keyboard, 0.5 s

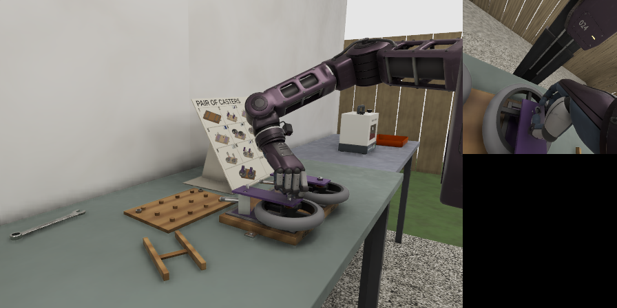R 123 228 637, 0 100 -1, 50 -1 -87, 11, tips 15 23 91, 15 56 91, 5 36 62, -9 34 55, -18 33 50. Base. Camera 307, 0 21 98, 100 -1 0

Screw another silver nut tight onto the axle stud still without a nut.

> d1 q1
